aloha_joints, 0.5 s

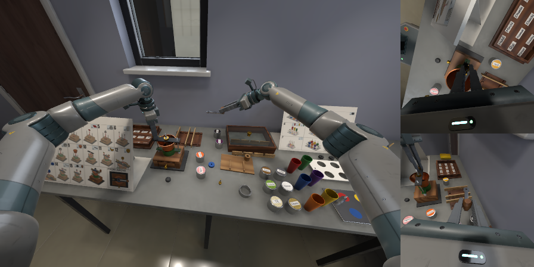R joints 84 26 -74 60 -66 54 -44, 854 -51 270, 32 75 -57, 92 -39 0, 27. L joints 87 44 -80 88 87 -98 167, 673 306 186, 0 0 -100, 83 55 0, 13. Torso joints 702. Base. Camera 144 10 640, 78 8 -62, 10 -100 0
[1.514, 0.761, -1.392, 1.530, 1.517, -1.704, 2.919, 0.10, 1.459, 0.456, -1.299, 1.053, -1.159, 0.940, -0.772, 0.21, 0.702, 0.000, 0.000, 0.000]

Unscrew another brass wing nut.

[1.513, 0.761, -1.392, 1.531, 1.518, -1.704, 2.923, 0.30, 1.458, 0.456, -1.299, 1.054, -1.158, 0.939, -0.773, 0.00, 0.702, 0.000, 0.000, 0.000]
